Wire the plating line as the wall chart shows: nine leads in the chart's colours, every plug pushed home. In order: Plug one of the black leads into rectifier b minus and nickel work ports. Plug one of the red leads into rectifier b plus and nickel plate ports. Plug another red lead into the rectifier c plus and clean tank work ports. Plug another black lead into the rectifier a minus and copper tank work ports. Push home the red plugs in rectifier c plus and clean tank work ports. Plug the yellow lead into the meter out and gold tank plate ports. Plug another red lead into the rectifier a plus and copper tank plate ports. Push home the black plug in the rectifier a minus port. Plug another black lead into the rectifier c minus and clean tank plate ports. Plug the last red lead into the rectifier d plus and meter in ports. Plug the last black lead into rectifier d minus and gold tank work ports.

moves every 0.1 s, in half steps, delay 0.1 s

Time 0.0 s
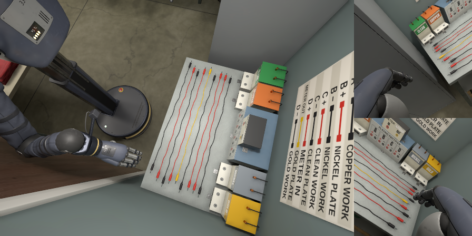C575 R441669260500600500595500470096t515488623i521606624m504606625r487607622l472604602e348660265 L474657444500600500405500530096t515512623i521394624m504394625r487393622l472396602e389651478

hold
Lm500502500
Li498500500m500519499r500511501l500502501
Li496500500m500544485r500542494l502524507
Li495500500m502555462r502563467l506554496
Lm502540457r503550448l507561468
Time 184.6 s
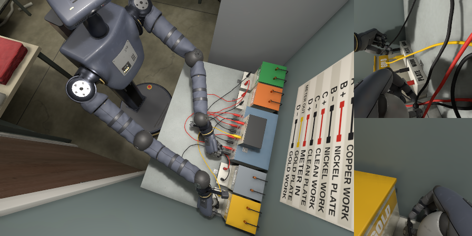C575 R537721195554582480465500407006t515532624i515562626m506544569r490540563l478540556e452692273 L548728262577558474532500595007t515469624i516438625m506457574r490460566l479461559e514685375

Rm500500502r500500502
Rt500504500i500494500m500500505r500500503l501499503 Lt500496500i500504500
R499502502m500500504 L501500498501500498500
R499504502t500504500i501494500 L503498497t500496500i500504500
R500504500t500504500i501493499 Lt500496500i501504500
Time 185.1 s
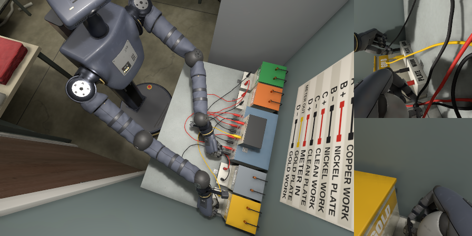C575 R537722196554582480465500406000t515535624i516557626m506543574r490540566l479539559e452692273 L548728262578557474532499595002t515465624i516441625m506457574r490460566l479461559e514684375

Rt500504500i501494499 L503500499t500496500i501504500
Lt500496500i501505500
R500502500t501512496i502486495m500500498r500500498l500501499 Lt500499500i500501500
Rt502521492i504478491m500500497r500500497l501500497 Lt501491497i501509497m500500498r500500499l500500499
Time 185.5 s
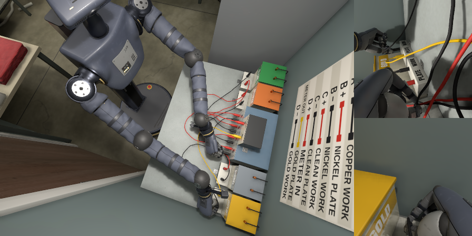C575 R537722195554582480465500406000t515537625i516555626m506543574r490540566l479539559e452692273 L549728262578557474532499595000t515463625i516444626m506457574r490460566l479461559e514684375

R500510500t503524490i505475489m500500497l501500497 L507500499t502481493i503519492m500500497r500500497l501500497
R499520502m500500497r500500497l501501497 L514500497t502476490i504524489m500500497
R497532501m500500497r500500497l501500498 L522500494m500500497r500500497l501499497
R498546499m500500497l500500498 L532502492i504522490m500500497r500500497l501500497
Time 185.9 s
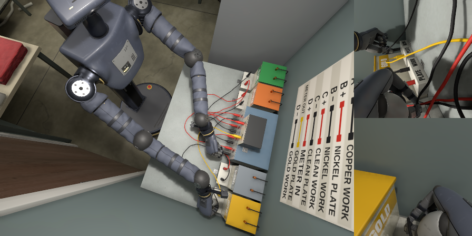C575 R536722196555581479465500406000t516538624i516553626m506544570r490540562l479540556e452692273 L549727261578557474532500595000t516461624i517446625m506456571r490460563l479461557e514683374

R500554500m500500497r500500497l500500498 L535504489m500500497r500500497l500500498
R500556500 L533506490t501481492i503518491m500500497r500500497l500500498
R500554500m500500497r500501497l500501498 L534510493
Lt500480491i503517491m500500497r500499497l500499498
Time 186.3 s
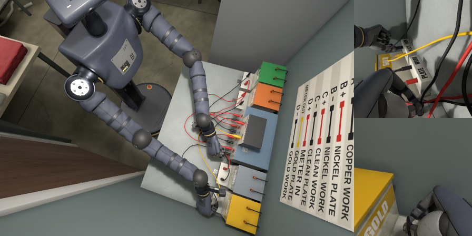C575 R536724196556580478465499406000t518538624i516553626m506544567r490540559l479540553e452693273 L551726260577557473533500595000t518459623i517450624m506456568r490460560l479461554e513682372

R503554499m500500497l500501498 Lm500500497
Lm500500497
Rm500501498r500501499l500501499 Lm500499498r499499499l500499499
Lt499481492m500499498
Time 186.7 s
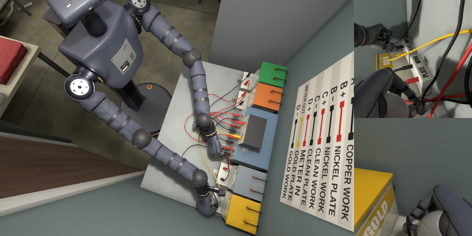C575 R536724195556580477465499406000t518538624i516553626m506544564r490541557l478541551e452693273 L551725260578557473533500595000t519458623i518449624m506456564r491459558l479460552e513682372

R502550501 L527518494l500499499
R502546501r499501499 L515518496t501481492i502519491r500499499l500499499
R501536503 L504518502t498501501i498499501m500501511r500501509l501502508
R501526503 L497518503t499499501i499501501
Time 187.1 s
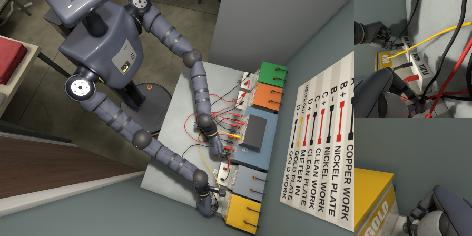C575 R536724195556580478465499406000t518538624i516553626m506545563r490542556l478542551e452693273 L553725260578557473532500595000t516457623i518448625m506455563r490458557l478458551e513682372

R498514504t500521491i504479490m500500501r500501500l500500501 L491512505t500512501i498489501m500500509
R491500505t499509496i502492496m500498503r500500503l501499503 L484504506t502515500i499487499l500500502
R480488511t498496499i500506499m500499507r500498508l501498507 L476488509t503516500i499487498m500500501
R465474515t497491500i498511499r500499506l500498505 L469466511t500507500i499493499
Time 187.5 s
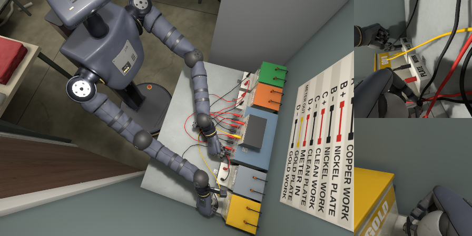C575 R536724196554582479465500406000t517538624i517555626m506543565r490542558l478541553e450696274 L551727261578557474532499595008t515469624i515437625m506456574r490460566l479461559e515683375

R449460521t498488501i498514500m500500504r500499503 L459452515t500501500i500499500
R437456529t499493501i498508501m500500502r500500502l500500502 L451448518t500498500i500502501
R432458536m500500502e446548503 L445450520t500498500
R428458540m500500502r500500502 L441452520
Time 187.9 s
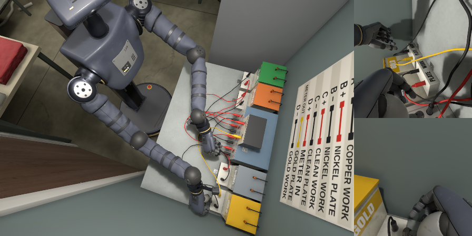C575 R524715201554582479464500407012t515528624i515566625m506543571r490541564l478539558e440706275 L541716264578557474532499595013t515473624i515434625m506456574r490460566l479461559e518682379

R431454544i500499500m500500502r500500502l501500501 L438452521
R438450543m500500502 L441450520e511482505
R447446540m500500502r500499501 L449446517
R458444536 L456444516
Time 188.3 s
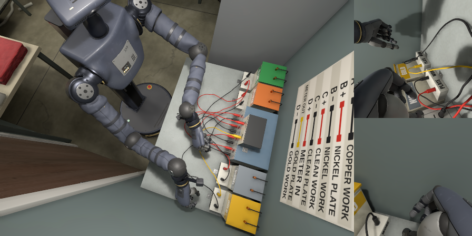C575 R509705210554582479464500407012t515528624i515566626m507543573r490541566l479539559e433712276 L528705269578557474532500595012t515472624i515434626m506456574r490460566l479461559e520678381

R467444531 L461446514
R473448527 L467452512
R479460523 L473462508
R485476515e497494492 L482474505
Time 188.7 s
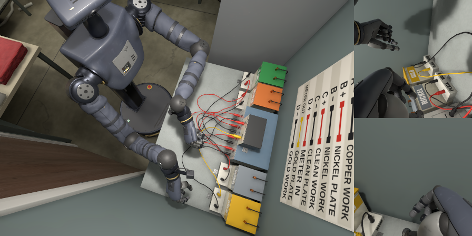C575 R502694217554582479465500406011t515528624i515566626m507543574r490540566l479539559e433711275 L520694272578557474532500595012t515472624i515434626m506456574r490460566l479461559e521674379

R492488508 L490486502
hold
R502500501 L500500500
hold
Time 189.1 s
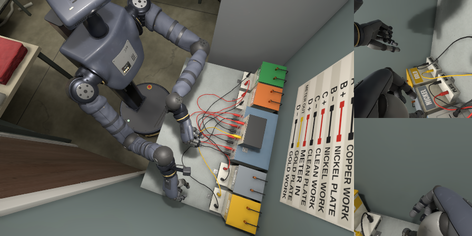C575 R501691218554582480464500407011t515528624i515566626m507543574r490540566l479539559e433711274 L518692272578557474532499595012t515472624i515434626m506456574r490460566l479461559e521673379

hold
hold
hold
hold
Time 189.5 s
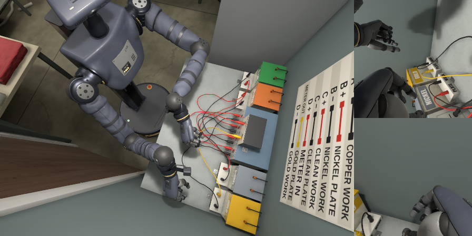C575 R501691218554582480465500406011t515528624i515566626m507543574r490540566l479539559e433711274 L518692272578557474532499595012t515472624i515434626m506456574r490460566l479461559e521673379

hold
hold
hold
hold
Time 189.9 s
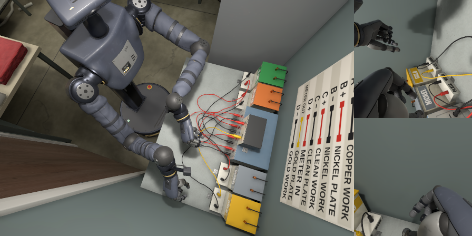C575 R501691218554582480465500406011t515528624i515566626m507543574r490540566l479539559e433711274 L519692272578557474532499595012t515472624i515434626m506456574r490460566l479461559e521673379

done
